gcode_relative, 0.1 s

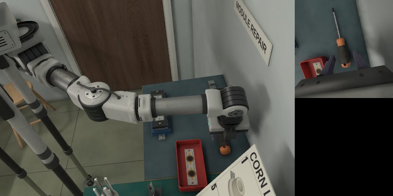R 702 -487 48, 10 21 -97, 89 -45 -1, 55. Camera 358 -880 759, 20 69 -70, 89 -43 -16

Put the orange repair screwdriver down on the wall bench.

G91 G1 X-5.7 Y8.4 Z8.0 A-1.0 B-0.6 C-5.2 S54.9
